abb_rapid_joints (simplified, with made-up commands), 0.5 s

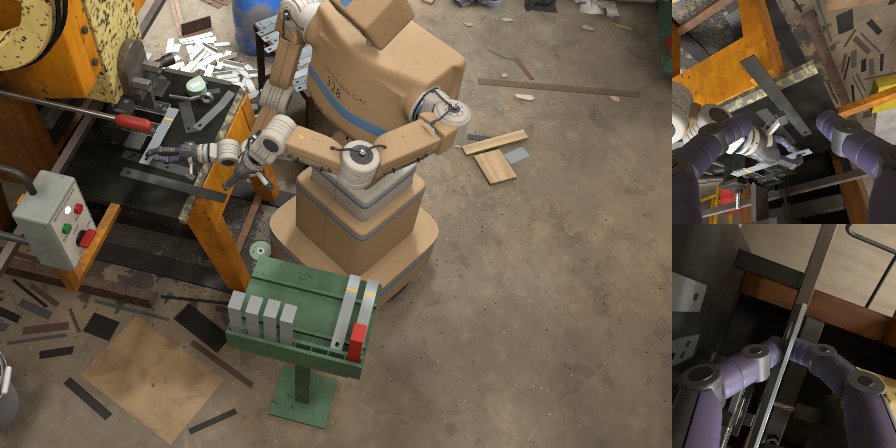R joints 20 2 -29 68 68 -8 -3, 534 -391 49, 74 -67 -6, 24 17 96, 0, tips 0 -6 145, 0 7 145. L joints 99 -4 -82 66 -71 2 -14, 462 -65 176, 14 -45 -88, 99 11 10, 46, tips 0 32 146, 0 -31 146. Torso joints 321. Base. Camera 1111 885 1655, -42 -37 -83, -71 70 5
T_ROB_R: MoveAbsJ [19.9,2.0,-29.2,67.7,67.9,-8.4,-3.2], v10, fine, tool0;
T_ROB_R: g_MoveTo 0.0;
T_ROB_R: Set_thumb [0.0,-5.7,144.6];
T_ROB_R: Set_index [0.0,7.3,145.2];
T_ROB_L: MoveAbsJ [99.2,-3.8,-82.3,66.0,-71.0,1.7,-14.4], v10, fine, tool0;
T_ROB_L: g_MoveTo 45.7;
T_ROB_L: Set_thumb [0.0,31.6,146.5];
T_ROB_L: Set_index [0.0,-30.8,146.5];
Set_torso [321.4];
Set_base [0.0,0.0,0.0];

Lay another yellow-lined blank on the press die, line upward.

T_ROB_R: MoveAbsJ [25.1,5.7,-23.7,52.1,58.5,-1.1,9.3], v150, fine, tool0;
T_ROB_R: Set_thumb [0.0,19.9,128.0];
T_ROB_R: Set_index [0.0,-30.2,117.8];
T_ROB_L: MoveAbsJ [99.2,-3.7,-82.3,66.2,-71.0,1.7,-14.3], v10, fine, tool0;
T_ROB_L: g_MoveTo 46.0;
T_ROB_L: Set_index [0.0,-30.5,146.9];
